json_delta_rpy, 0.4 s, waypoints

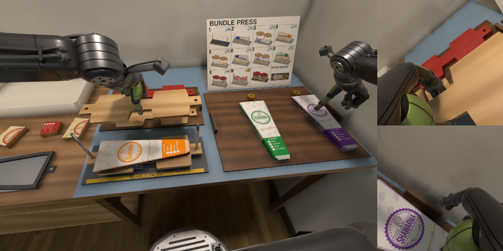R 442 -617 86, 0 1 -100, -7 -100 -1, 96, tips 15 -11 123, 24 104 125, 6 105 126, -10 40 66, -21 39 59. L 490 60 165, 2 -1 -100, -100 8 -2, 40, tips 15 -16 124, 23 -71 125, 7 -71 125, -10 -42 56, -22 -42 51. Base. Head -10 49. Camera 99 -16 494, 64 -12 -76, -18 -98 0

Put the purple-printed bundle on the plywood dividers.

{"right": {"position": {"x": 0.1, "y": -0.1, "z": 0.2}, "thumb": {"thumb_x": 0.0, "thumb_y": 0.0, "thumb_z": 0.2}, "index": {"index_x": -0.1, "index_y": -0.2, "index_z": 0.7}, "ring": {"ring_x": 0.0, "ring_y": 0.1, "ring_z": 0.2}, "little": {"little_x": 0.3, "little_y": 0.0, "little_z": 0.0}}, "left": {"position": {"x": -76.7, "y": 10.2, "z": 38.3}, "rotation": {"roll": 0.2, "pitch": 0.5, "yaw": 0.5}, "grip": 0.26, "thumb": {"thumb_x": 2.9, "thumb_y": -34.0, "thumb_z": -9.3}, "index": {"index_x": -1.7, "index_y": 17.6, "index_z": -5.0}, "middle": {"middle_x": -0.8, "middle_y": 15.6, "middle_z": -5.3}, "ring": {"ring_x": -0.4, "ring_y": -0.3, "ring_z": -0.4}, "little": {"little_x": 0.3, "little_y": -0.1, "little_z": -0.4}}, "base": {"forward": 0.1, "left": 0.0, "turn_left": 0.0}}
